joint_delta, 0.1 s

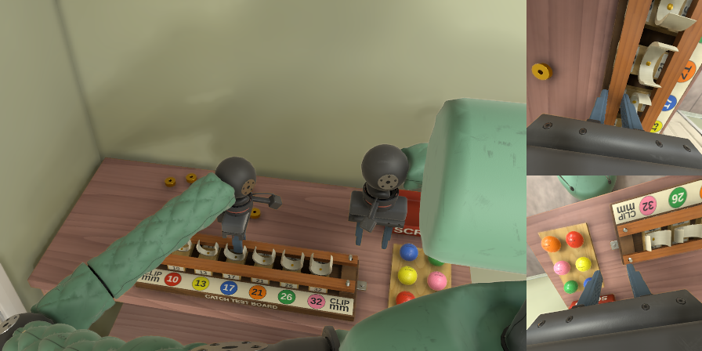R joints 76 37 -92 121 -105 87 -80, 601 -48 137, -1 0 -100, 26 97 0, 44. L joints 40 45 -52 110 58 -99 126, 692 237 50, 0 0 -100, -97 26 0, 23. Torso joints 811. Base. Camera -148 223 1022, 74 -4 -67, -6 -100 -1

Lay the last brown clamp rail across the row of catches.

L500500500499500501499510 B500500500
